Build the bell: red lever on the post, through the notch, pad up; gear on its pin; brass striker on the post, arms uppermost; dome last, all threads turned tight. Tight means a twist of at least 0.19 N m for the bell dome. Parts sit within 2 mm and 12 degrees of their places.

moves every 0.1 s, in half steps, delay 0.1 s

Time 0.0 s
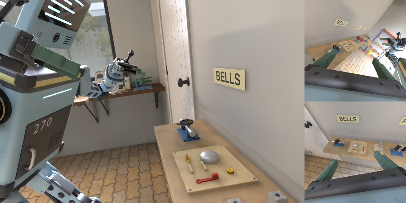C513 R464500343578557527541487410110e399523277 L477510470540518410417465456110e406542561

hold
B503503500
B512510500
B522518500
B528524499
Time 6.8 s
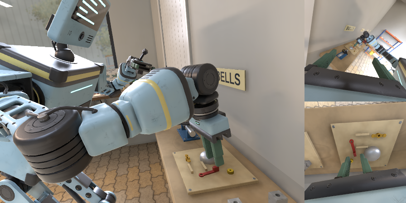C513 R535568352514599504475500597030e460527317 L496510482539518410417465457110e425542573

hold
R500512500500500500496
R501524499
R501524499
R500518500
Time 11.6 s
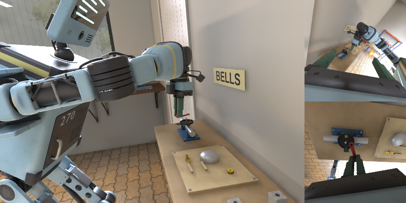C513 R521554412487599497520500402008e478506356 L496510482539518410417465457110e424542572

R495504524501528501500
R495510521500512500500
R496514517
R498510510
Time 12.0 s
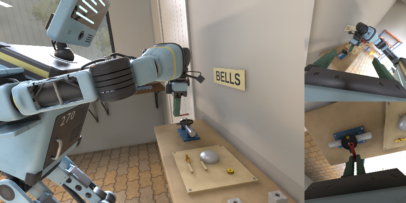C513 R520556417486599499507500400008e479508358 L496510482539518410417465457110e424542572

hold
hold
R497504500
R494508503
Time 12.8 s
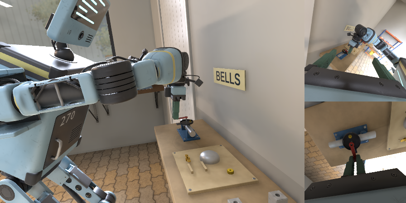C513 R519559418486599499508500400008e479509358 L496510482539518410417465457110e424542572

hold
hold
hold
R500508500
R500514500
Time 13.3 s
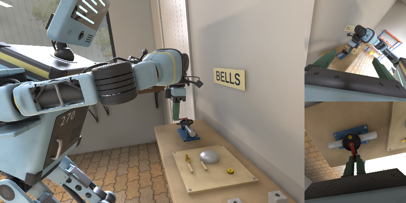C513 R519560418486599499508500400008e479510358 L496510482539518410417465457110e424542572

R500516500
R500514500
R499510499
hold
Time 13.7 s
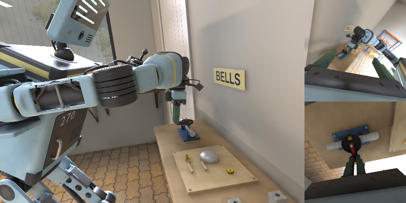C513 R519563418486599499508500400008e479511358 L496510482539518410417465457110e424542572

hold
R500500500500500500511
hold
hold
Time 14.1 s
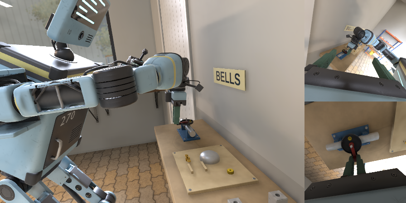C513 R519563418487599499508500400019e479511358 L496510482539518410417465457110e424542572

hold
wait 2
R500480500
R502462496500500500507
R510464478500500492500
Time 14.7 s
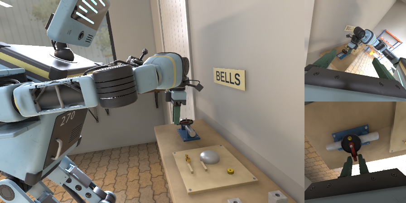C513 R519559418486599499508500400021e479509358 L496510482539518410417465457110e424542572

R518478454502500485500
R528492426503500476500
R537502407503500468500
R542504397505500463500e464498395
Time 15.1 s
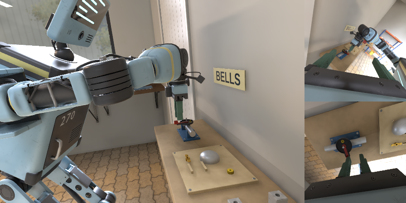C513 R525556403505600500508500400026e475507342 L496510482539518410417465457110e424542572

R542504397505500463500e457498399
R541504399503500465500
R543500399503498465500
R542502397503500465500
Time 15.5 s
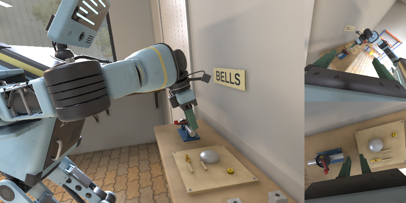C513 R534557379532595503508500400026e464508321 L496510482539518410417465457110e425542573

R539502400505500463500
R539502403505500463500
R537502410505500466500
R527504435503500473500
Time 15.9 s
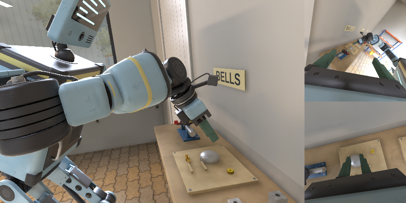C513 R541557360554584504508500400026e451514307 L496510482539518410417465457110e425542573

R518508460503500479500e469510474
R513522472
R510536475500500497500
R507538483
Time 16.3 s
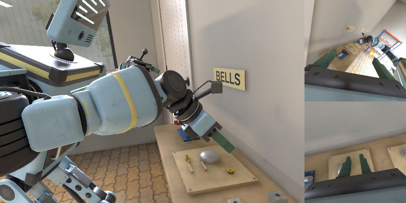C513 R545562350564577505508500400026e447517303 L496510482539518410417465457110e424542572

R502528493
R499516499
R500504500
hold
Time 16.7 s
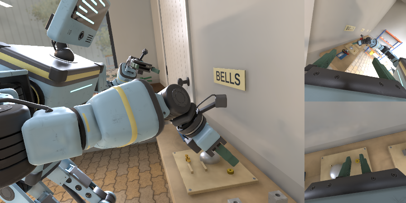C513 R545566349564577505508500400026e446519303 L496510482539518410417465457110e425542572

hold
R501512499
R501524499
R501526499
R501518499
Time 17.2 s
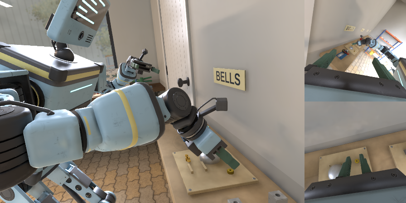C513 R546569348564577505508500400026e447520303 L496510482539518410417465457110e425542572

R500516500
R499514501
R500508500
hold
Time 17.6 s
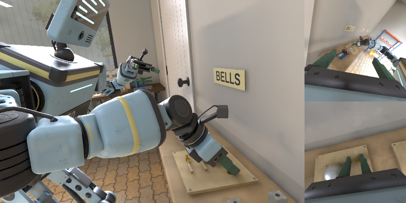C513 R546573348564577505508500400026e447522303 L496510482539518410417465457110e425542572

R500500500
R500500500501500499484
hold
hold
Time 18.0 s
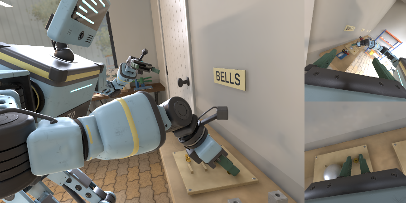C513 R546573348564576506508500400015e446522303 L496510482539518410417465457110e425542572

hold
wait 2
R500480500
R498456504
R495436521e508468503
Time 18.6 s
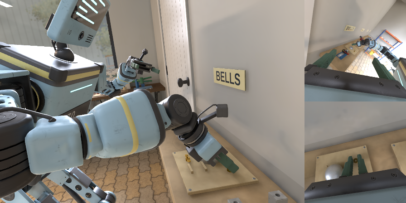C513 R545566349564576506508501400015e446520303 L496510482539518410417465457110e425542572

R491432543499500501500e519464512
R488450573e530476524
R484474595e541488536
R483490607e546494545
